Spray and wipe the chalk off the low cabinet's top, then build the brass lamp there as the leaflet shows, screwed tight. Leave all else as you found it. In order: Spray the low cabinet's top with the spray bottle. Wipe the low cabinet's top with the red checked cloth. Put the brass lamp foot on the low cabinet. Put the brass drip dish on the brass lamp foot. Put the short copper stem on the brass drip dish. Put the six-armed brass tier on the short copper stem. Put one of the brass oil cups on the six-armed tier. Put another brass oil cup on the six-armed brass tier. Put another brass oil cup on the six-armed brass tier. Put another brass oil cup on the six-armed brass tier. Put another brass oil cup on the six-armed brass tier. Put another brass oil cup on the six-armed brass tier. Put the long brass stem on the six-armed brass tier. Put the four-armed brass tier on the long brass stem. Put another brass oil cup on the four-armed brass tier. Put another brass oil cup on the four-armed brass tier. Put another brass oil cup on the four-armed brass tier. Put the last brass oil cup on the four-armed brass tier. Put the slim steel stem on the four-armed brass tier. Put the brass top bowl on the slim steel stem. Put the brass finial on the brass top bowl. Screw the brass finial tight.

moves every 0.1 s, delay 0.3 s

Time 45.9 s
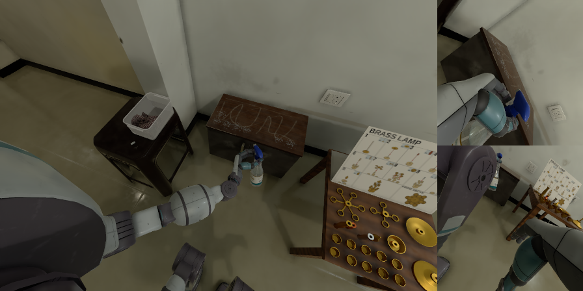C558 R555724181500600500550500587119t521486652i530630654m506630655e513587085 L551697356594500534532471410029t523465653i529408654m507424656e416653264 E530558

L518500477499507500500t503481495i500505499e501500503
L523499472499509499500t505483496i501505499m501514494
L526500467499511499500t505484496m501513494
L526499468500510500500t505485497i500507500m501512495
L520500475500508500500t505486497
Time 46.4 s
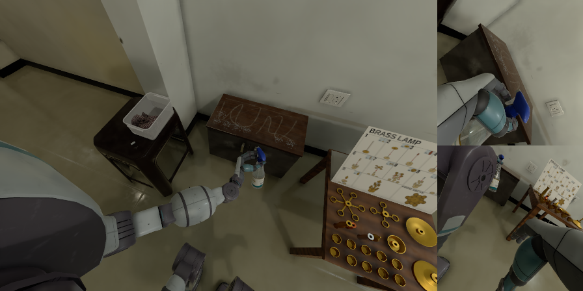C558 R555724182500600500550500587119t521486652i530630654m506630655e513587085 L555697351595500530529471409032t521467653i529404654m505424655e416653264 E530558

L514499482499506500500t505486497
L506500491t505486497i500508499m500511495
Lt505487497m500510496
L500500500
Li499507499
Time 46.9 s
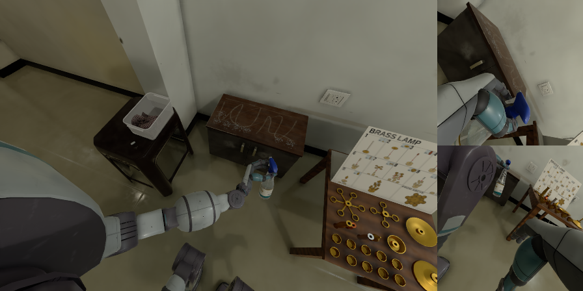C558 R555724182500600500550500587119t521486652i530630654m506630655e513587085 L566697337599500516515471406035t521468654i530401655m506425655e419653264 E530558

hold
Lm501509496
hold
Lt506476494i500514499m501512495
Lt507464489i500522497m501516493
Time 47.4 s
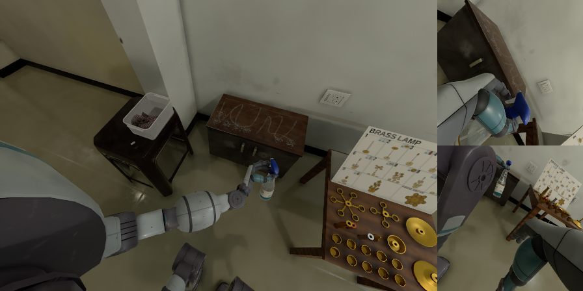C558 R555724181500600500550500587119t521486652i530630654m506630655e513587085 L566697336599500514514471405036t521469653i530401655m505426655e419653264 E530558

Lt507462487i500523496m501517492
Li500520496m501518491
Li500516496m501519490
Li500515497
Lm502520490
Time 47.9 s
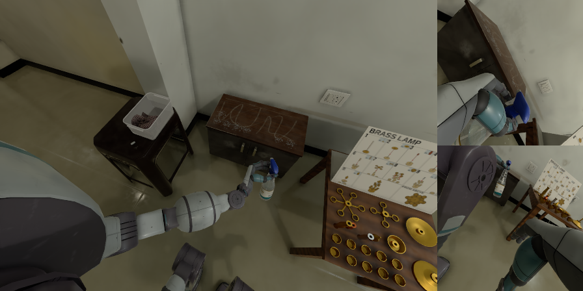C558 R555724181500600500550500587119t521486652i530630654m506630655e513587085 L566697336599500514514471405030t521467653i529407654m505425656e419653264 E530558

hold
hold
hold
hold
L493490503500497501500t505468489i500513497m500518491
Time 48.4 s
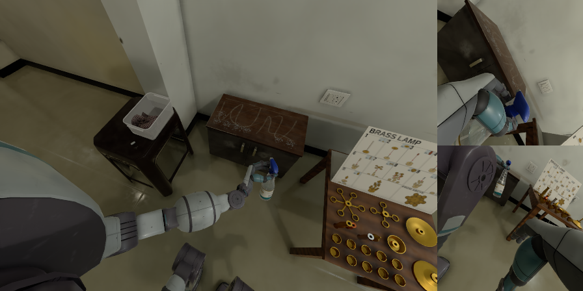C558 R555724181500600500550500587119t521486652i530630654m506630655e513587085 L566697336599500514514471405029t522466653i529408654m506424655e419653264 E530558

L485480508500494501500t505475492i500508499m500516493e490500488
L476468513500490502500t504479494i500506499m500515493e485499482
L471462516500488502500t504481495i500505500m500514494e483498483
L468457517500486503500t504483496e482497483
L466455518500485503500t505484496i500507499m500513494e484496488
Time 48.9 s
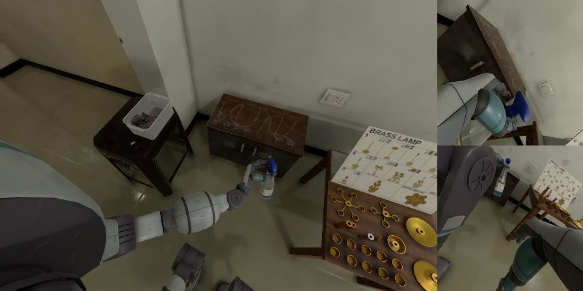C558 R555724181500600500550500587119t521486652i530630654m506630655e513587085 L564694337598501518518471406030t521466653i530407654m506424656e417653261 E530558

L466453519500485503500t505485497
L466454519500485502500t505485497i500508499m501512495
L465454519501484502500t505485497i500508499
L465455519501484502500i499507499m501511495
L466454519500485503500t505485496
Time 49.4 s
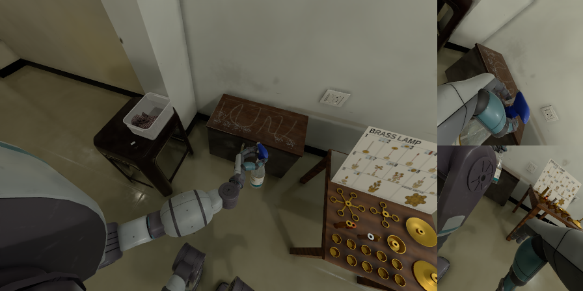C558 R555724182500600500550500587119t521486652i530630654m506630655e513587085 L547674347591507540540473413034t521468653i530402655m505425655e408651254 E530558

L466455520500485503500t505485497
L465454519500485502500t505486497
L465455519500484502500m501510495
L464454519500484502500
L465454519500485502500e511504505
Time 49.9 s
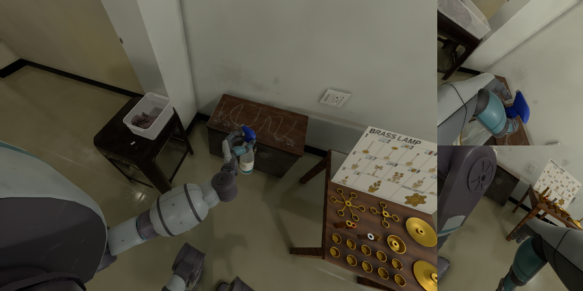C558 R555724182500600500550500587119t521486652i530630654m506630655e513587085 L529653357578511562562476425035t521469653i529402654m506425655e405651251 E530558

L464455520500485502500e511503509
L464456520500485502500e514504510
L463456519500484502500e517504510
L462457519500484502500e518505514
L459460520501483502500
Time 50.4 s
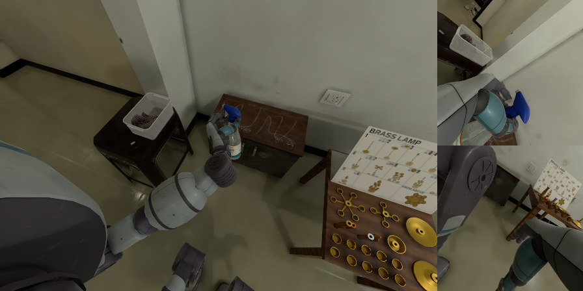C558 R555724181500600500550500587119t521486652i530630654m506630655e513587085 L510631367560514579580479443035t522469653i529402654m506425655e408652252 E530558

L457464522501483502500
L456467523501483502500
L455469524502483503500
L453473524503482504500e508498523
L452476524503482504500e505497525
